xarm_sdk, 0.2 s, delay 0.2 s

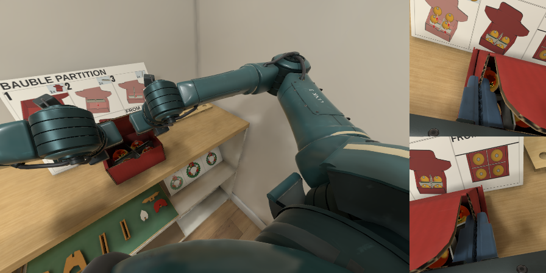R 496 -99 955, 73 8 -67, 12 -99 0, 2. L 480 44 953, 74 8 -67, 12 -99 1, 2. Base. Camera 100 -47 1208, 65 -43 -63, -55 -84 0
right.set_servo_cartesian([496.5, -99.0, 954.6, 179.6, -47.6, 6.9])
right.set_gripper_position(13)
left.set_servo_cartesian([479.8, 44.1, 952.8, 179.1, -48.0, 7.4])
left.set_gripper_position(13)
base.move(0.0, 0.0, 0.0)

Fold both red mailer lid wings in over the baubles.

right.set_servo_cartesian([483.9, -101.6, 925.0, 178.9, -64.0, 7.7])
right.set_gripper_position(0)
left.set_servo_cartesian([467.5, 43.1, 924.0, 179.6, -64.1, 7.3])
left.set_gripper_position(1)
base.move(-0.1, 0.0, 0.0)
